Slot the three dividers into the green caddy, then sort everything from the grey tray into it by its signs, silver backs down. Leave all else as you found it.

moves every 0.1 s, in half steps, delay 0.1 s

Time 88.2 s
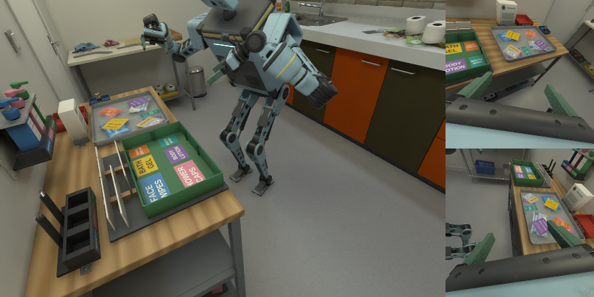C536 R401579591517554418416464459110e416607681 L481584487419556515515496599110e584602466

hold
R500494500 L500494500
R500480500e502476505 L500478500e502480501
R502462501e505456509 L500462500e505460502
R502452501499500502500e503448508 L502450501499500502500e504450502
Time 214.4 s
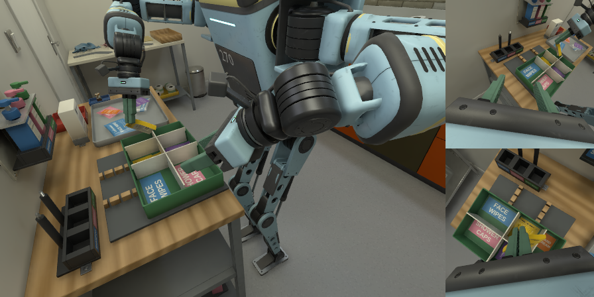C536 R421586408487590458404500529002e411519503 L481566335423556531537499593060e599534330

hold
hold
hold
hold
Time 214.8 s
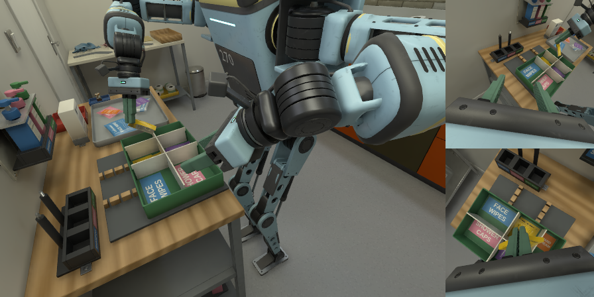C536 R421586408487590458404500529002e411519503 L481566335423556531537499593060e599534330

hold
hold
hold
hold
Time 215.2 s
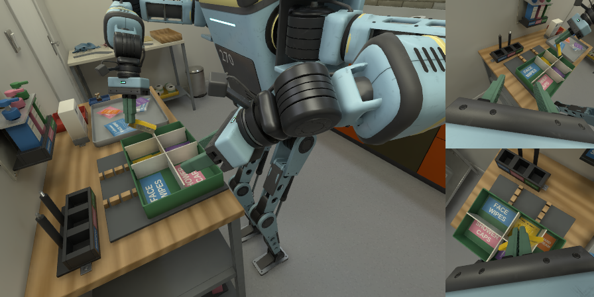C536 R421586408487590458404500529002e411519503 L481566335423556531537499593060e599534330

hold
R498520504502496501500
R494544508502492501500
R492566508500492500500
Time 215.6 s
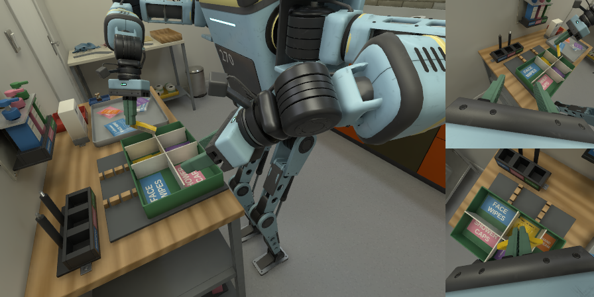C536 R420589408487590458404499527002e411519503 L481566334423556531537499593060e599534330

R491576505500492500500
R496580494500494500500e496544483
R498576480e500542470
R498566471e503542464
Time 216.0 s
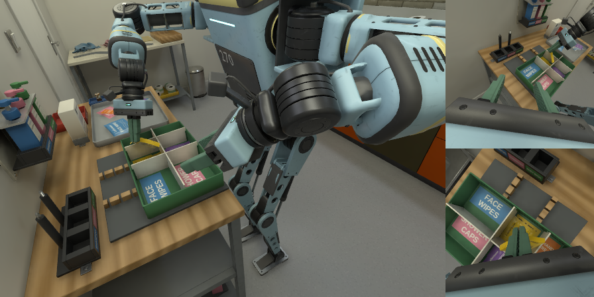C536 R419606408490590458403499522002e410529502 L481567335424557531537499593060e599535330

R497554468e505536463
R499550471
R497542477
R499536487
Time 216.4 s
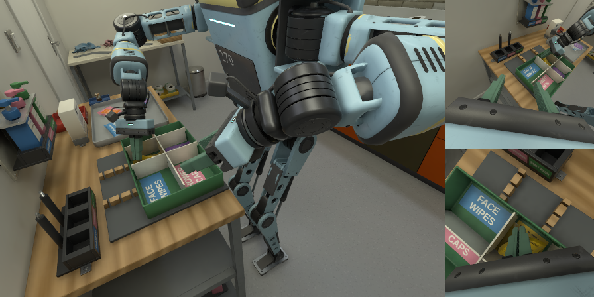C536 R418619401489590458402499522002e411538494 L481566334423556531537499593060e599535330

R502528496500500500512
R500516500
R500506500
hold
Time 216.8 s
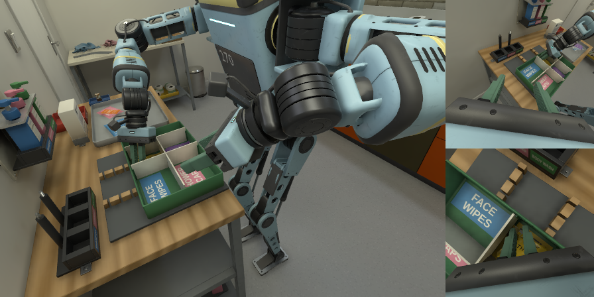C536 R418624400489590458402499522014e411542492 L481566335423556531537499593060e599535330

hold
hold
hold
hold
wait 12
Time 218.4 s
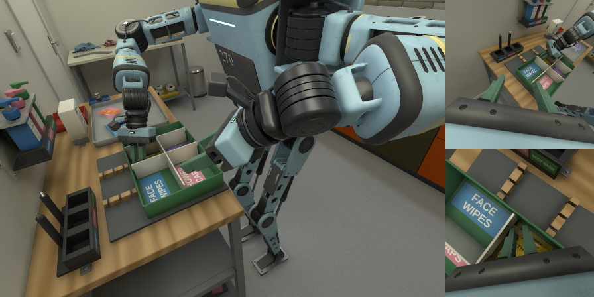C536 R418624400489590458402499522014e411542492 L481566335423556531537499593060e599535330

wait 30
R499480502
R500458504
R503432514e493452521
R505420528500502500504e494442534
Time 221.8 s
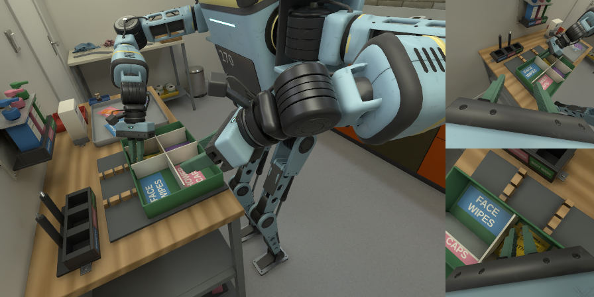C536 R418618401490590458402499522014e411539493 L481566335423556531537499593060e599535330

R491428546500512500500e494450550
R472450560503522499505e496466559
R458476567503530497500e496482559
R451488566503536497505e499488556
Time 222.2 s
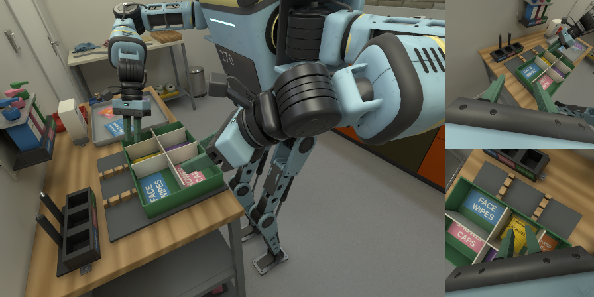C536 R415603412485590460406499533023e410529503 L481566335423556531537499593060e599535330

R451500568504536495500e500496555
R452496564503536497505e504494552
R452500569503536497500e504498550
R449496567503536499504e506494551
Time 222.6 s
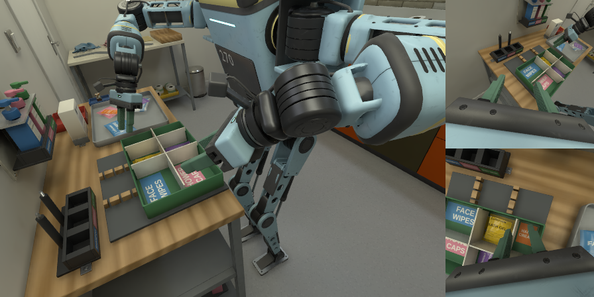C536 R404603427477592467419500558033e410528516 L481566335423556531537499593060e599535330

R451498566503536497500e508498547
R451496566503536497503e510496548
R453498567503536499500e510498546
R452500569503536499500e510500542
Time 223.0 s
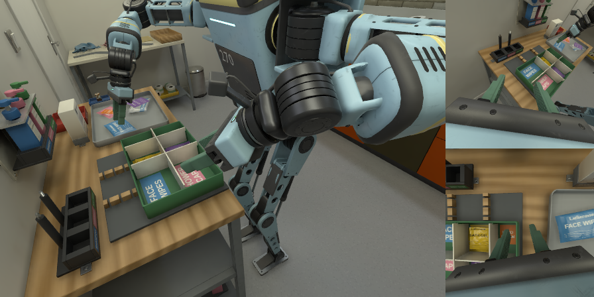C536 R393602442471593476438501578040e412527527 L481566335423556531537499593060e599535330

R451498568503536499500e511498540
R451500568503536499500e512500538
R451498566501534498500e513500536
R453500567501534498503
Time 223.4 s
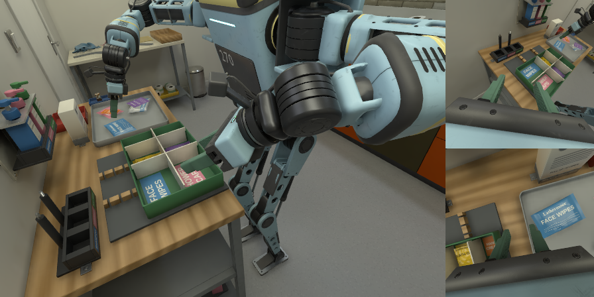C536 R383602458467593486462500592040e414527536 L481566335423556531537499593060e599535330

R452500569500536500500
R453500567500536500500
R452500569501538498500
R453500567501536498500e509498519
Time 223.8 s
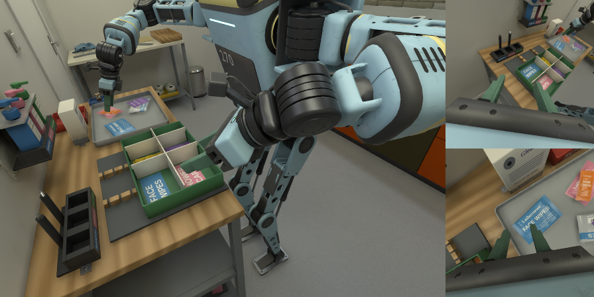C536 R372602473465594495489501599043e417528544 L481566335423556531537499593060e599535330

R452502569501536498500e510496517
R455502568500536496500
R456502566498536495500
R457504564497534492500
